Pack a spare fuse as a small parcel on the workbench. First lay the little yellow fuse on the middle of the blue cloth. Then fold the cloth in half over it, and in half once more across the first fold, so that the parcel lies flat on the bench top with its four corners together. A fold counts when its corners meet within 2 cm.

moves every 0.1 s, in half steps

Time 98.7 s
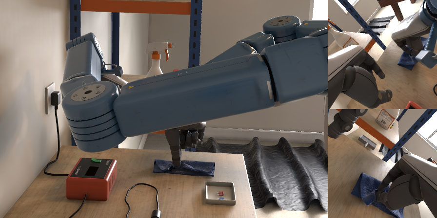C514 R514635644502599512515488598000t522559675i523581677m510564589r486561579l469559572e594541670 L471609639500600500444500417021t522463677i521404678m509438606r486443594l470445584e472565509

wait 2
Rt501508497i501491497m499500501r500500501l500500501 Lt500496500i500504500
R502498498t500499499i500498499m499499507r500497504l501499502 Lt500495500i500505500
R500498496t500488501i499506501m499498514r500499507l501497506e498518496 Li500506500
R498500494t500485501i499509501m500500509r500498508l501497510e496526494 Lt500488497i501512497m500500498r500500499l500500499
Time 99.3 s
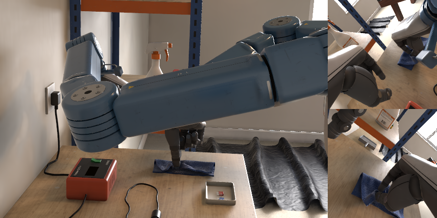C514 R514635643502599512515488598000t522555675i523581677m509562596r486559583l469558575e594542670 L471609639500600500444500417014t522458677i522408678m509438606r486443594l470445584e472565509

R500500494t500486502i499510502m500500504l501498508e500530496 Lt500499500i500502500m499500500r500501500l500500501
R500500492t500493501i499505501m500500503l501499505e498528494 Lt499501500r500500501
R500500492i499502500m500499505r500500503l501500502e496526492 Lr500500501l500500501
R500502494m500500503l500500502e496528492
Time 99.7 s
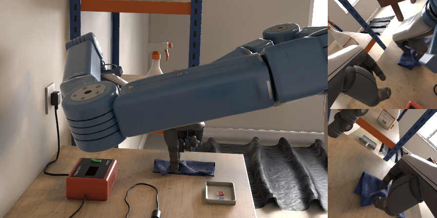C514 R513636642502599512515488598012t522542677i522591678m509562603r486558590l470556583e594547669 L471609639500600500444500417011t521457676i522411678m508438605r486443594l470445585e472565509

R498500494500500502500m500500502r500500503e498526494
R498498494t500501500r500499502e502526496
R500500494r500499502l501500500e500528494
R500498494e498526492
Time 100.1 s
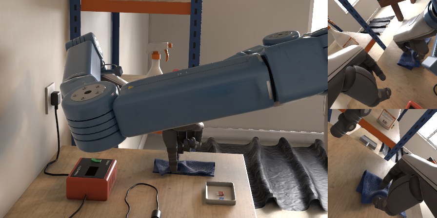C514 R512636641502599512515488598012t522543677i522591678m509561605r486557593l469556585e595553669 L471609639500600500444500417011t521457676i522411678m508438606r486443594l469445585e472565509

R500494494 Li500499500
R502486492
R506478492502498502500
R510472494502492502500e500472506 L506498500m499500500
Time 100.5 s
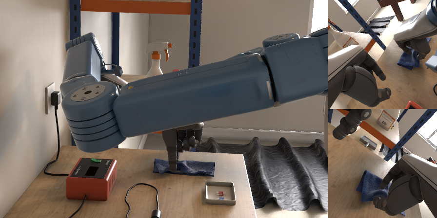C514 R512634639501599512515488598012t522543677i522591678m509561605r486557593l470556585e595553668 L471609639500600500444500417011t521457676i522410678m508438606r486443594l469445585e472565509

R518472495500484500500e507462516 L510498498500498500500
R526472497500476500500e519464527 L514498499
R534476497500470500500e529468535 L516500499500496500500i501500500
R538478496500464500500 L518500501500496500500m499500500
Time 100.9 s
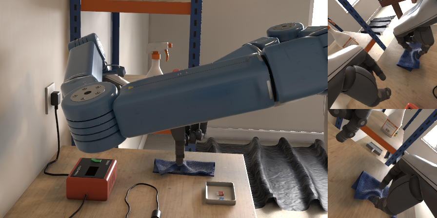C514 R516629638498599513498487599012t522543677i522591678m509561605r486557593l470556585e599545674 L473609639500600500446501416011t521457676i523410678m508438606r486443594l469445585e472565509

R538482496500462498500 L518502499500496500500
R538480498500462498500 L516500499500496502500i500499500
R538480496500464500500e544468540 L516500497500496500500i500499500
R538480496498464500500e546468538 L518500499500496500500
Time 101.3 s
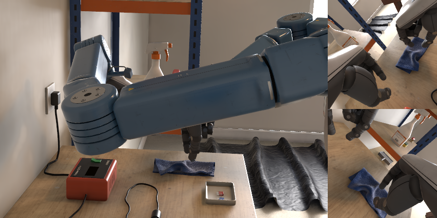C514 R524625637495599513470486595012t522543677i522591678m509561605r486557593l470556585e608538682 L476610638500600500448500414011t521457676i524411678m507438606r486443594l469445585e472566507

R540484496498464500500i501499500m499500501e548468538 L524504499500494500500i501499500
R542488498500462500500 L530510497500494500500m499500500
R542492498500462500500 L540516496500492500500i501499500
R540490500498464500500 L544516498500492500500i500499500
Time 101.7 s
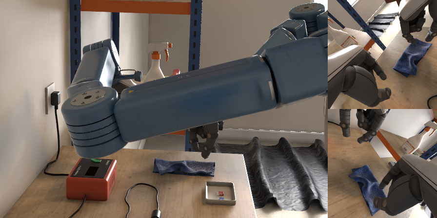C514 R531622636492599512445486582011t522543677i523590678m508561606r486557593l470556585e619532690 L482613638500600500453500412011t521457676i525410678m506438606r486443594l469445585e472567505

R542494500498464500500e565478537 L550520498500492500500
R542494500500464500500e565476535 L550520498500490500500
R542494498500462500500e569480533 L550522496500490500500m499501499
R542494500498462500500e575482531 L550522496500492500500
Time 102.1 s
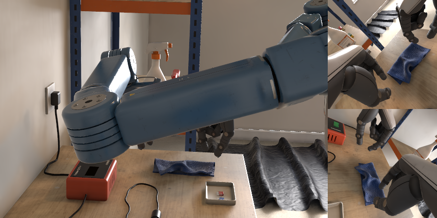C514 R540621636490599510425486564011t522543677i523590678m508561606r486557593l470556585e632526697 L492618637500600500459500409012t521457676i525410678m506438606r486443594l469445585e473569502

R540496500498464502500e579488531 L548522496502492500500
R534496501498464502500e575484527 L544520498502492500500i500499500m499500500
R524496501498464500500m499501500 L538526496i501500500
R514496501498464500500 L530526497500498500500m499500500
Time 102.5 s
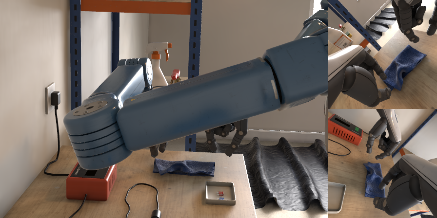C514 R546621635487599506410486541011t522543677i523590678m508561606r486557593l470556585e647522702 L501623636500600500464500407011t521457676i526411678m505438606r486443594l469445585e474571500

R506498500498464500500 L524528497m499500500
R502498502498468502500m499500500 L520526497i500499500m498500500
R502498504498476502500i501500500e530486503 L516518497
R502498502498484502500m499500500 L512512497i501499500
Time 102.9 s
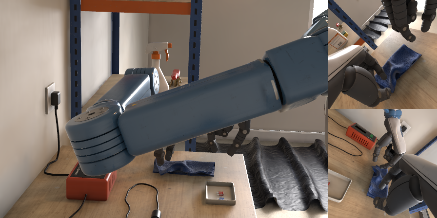C514 R547621635486599503403486519012t522543677i523590678m507562605r486557593l470556585e656520704 L505629636500600500464500407011t521457676i527411678m504438606r486443594l469445585e475574500

Rm499500500 Lm498500500
R502498500500498500500i501500500m499500500 Li501499500
Rm499500500
Rm499500500 L502498500i501499500m498501500
